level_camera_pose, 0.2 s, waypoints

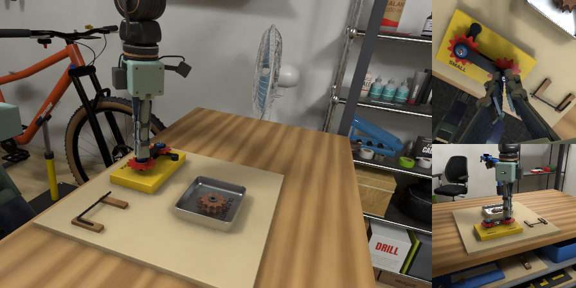R -128 281 580, 0 100 0, 48 0 -88, 6. Base. Camera 372, 4 41 91, 100 -10 0
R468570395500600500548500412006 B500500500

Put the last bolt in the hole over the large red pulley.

R468571395500600500505500400000
